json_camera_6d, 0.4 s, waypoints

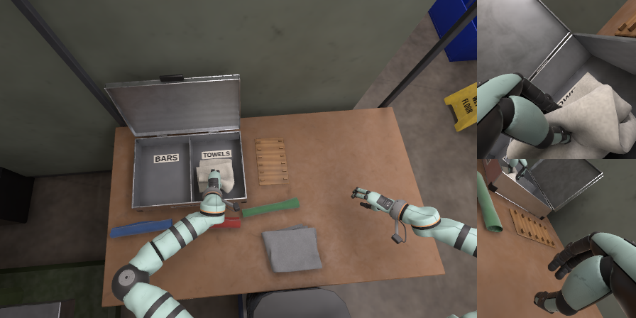R 413 141 940, -26 11 96, -71 -70 -11, 28, tips 13 19 104, 18 60 105, 3 59 105. L -82 73 1026, -3 4 100, 8 100 -3, 4, tips 6 -27 105, 18 -41 105, 3 -46 106. Base. Camera 1891, 0 -35 -94
{"right": {"position": [0.413, 0.141, 0.940], "rotation": [-0.657, 0.707, -0.263, -0.708, -0.698, -0.109], "gripper": 0.028, "thumb": [0.013, 0.019, 0.104], "index": [0.018, 0.060, 0.105], "middle": [0.003, 0.059, 0.105]}, "left": {"position": [-0.082, 0.073, 1.026], "rotation": [0.996, -0.082, 0.035, 0.083, 0.996, -0.035], "gripper": 0.004, "thumb": [0.006, -0.027, 0.105], "index": [0.018, -0.041, 0.105], "middle": [0.003, -0.046, 0.106]}, "base": [0.000, 0.000, 0.000]}

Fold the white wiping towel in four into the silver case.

{"right": {"position": [0.413, 0.141, 0.940], "rotation": [-0.657, 0.707, -0.263, -0.708, -0.698, -0.109], "gripper": 0.028, "thumb": [0.012, 0.018, 0.104], "index": [0.018, 0.060, 0.105], "middle": [0.003, 0.059, 0.105]}, "left": {"position": [-0.081, 0.054, 0.994], "rotation": [0.996, -0.081, 0.038, 0.084, 0.993, -0.084], "gripper": 0.000, "thumb": [0.018, -0.065, 0.086], "index": [0.015, -0.018, 0.092], "middle": [0.004, -0.032, 0.099]}, "base": [0.000, 0.000, 0.000]}
